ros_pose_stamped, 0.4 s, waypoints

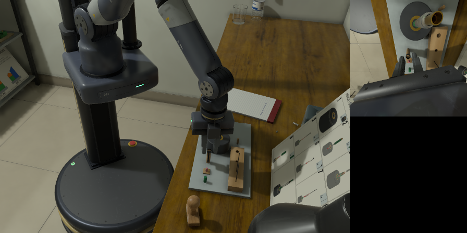R 525 156 68, 0 0 -100, 44 90 0, 22. Base. Camera 1078 -259 716, -69 38 -61, 47 88 1
pose: {position: {x: 0.5250, y: 0.1556, z: 0.0680}, orientation: {x: 0.225, y: 0.974, z: 0.000, w: 0.001}}
gripper: {position: 0.0218}
base: {forward: 0.0000, left: 0.0000, turn_left: 0.000}

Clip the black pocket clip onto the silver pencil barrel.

pose: {position: {x: 0.5250, y: 0.1555, z: 0.0648}, orientation: {x: 0.225, y: 0.974, z: 0.001, w: 0.001}}
base: {forward: -0.0001, left: 0.0000, turn_left: 0.000}
